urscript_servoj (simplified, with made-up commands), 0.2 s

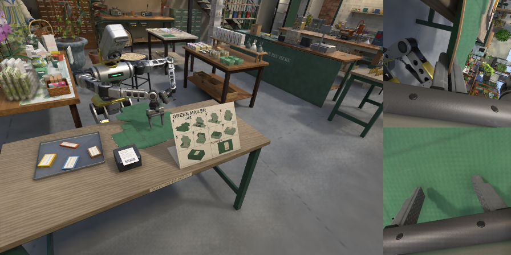R joints 91 -7 -97 49 -97 80 63, 568 57 33, 24 -3 -97, -9 -100 0, 75. L joints 67 95 -100 121 -25 45 -23, 293 224 15, 13 -89 -43, -5 -44 90, 2. Torso joints 297. Base. Camera 1549 -548 806, -60 57 -56, 65 76 7
right: servoj([1.5933, -0.1262, -1.6843, 0.8612, -1.6943, 1.3894, 1.1048])
right: rq_move(81)
left: servoj([1.1610, 1.6590, -1.7403, 2.1187, -0.4423, 0.7929, -0.3993])
left: rq_move(250)
set_torso([0.297])
set_base([0.000, 0.000, 0.0000])

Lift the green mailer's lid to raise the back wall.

right: servoj([1.5837, -0.1297, -1.6893, 0.8552, -1.6989, 1.3804, 1.1049])
left: servoj([1.1433, 1.7052, -1.7484, 2.1569, -0.4591, 0.7910, -0.4093])
left: rq_move(255)
set_base([0.000, 0.000, -0.0002])
